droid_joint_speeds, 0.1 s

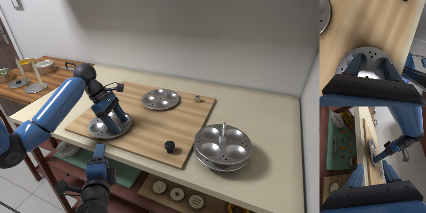R joints -38 -25 112 74 -23 18, 341 94 47, 49 86 -16, 14 11 98, 56. L joints 12 1 116 23 -107 122, 467 212 32, 23 -34 -91, -82 -57 1, 62. Torso joints 699. Base. Camera 217 -405 550, 48 67 -57, 78 -62 -7

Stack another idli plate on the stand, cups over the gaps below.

[0.00, 0.00, 0.00, -0.01, 0.00, 0.01, 0.41, -0.30, -0.16, 0.17, -0.12, 0.17, 0.44, 0.34, 0.000, 0.000, 0.000, 0.00]
